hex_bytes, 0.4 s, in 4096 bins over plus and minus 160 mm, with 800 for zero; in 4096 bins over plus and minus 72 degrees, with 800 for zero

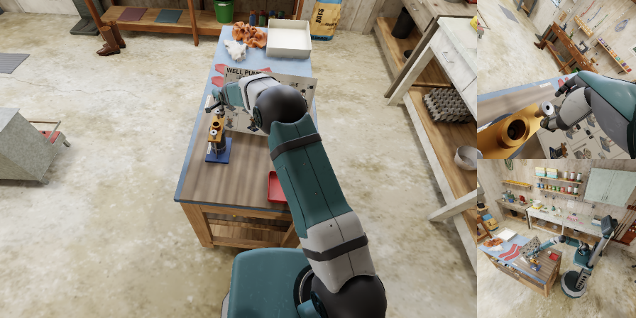R -82 706 735, -4 99 13, -34 -14 93, 37, tips 16 11 125, 15 83 126, 6 43 74. Base. Head 6 56. Camera 925, 0 83 56, 100 0 0

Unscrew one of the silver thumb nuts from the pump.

80F7E480B7FD86F89BB308038667FF8017887FE800800800800800800800800
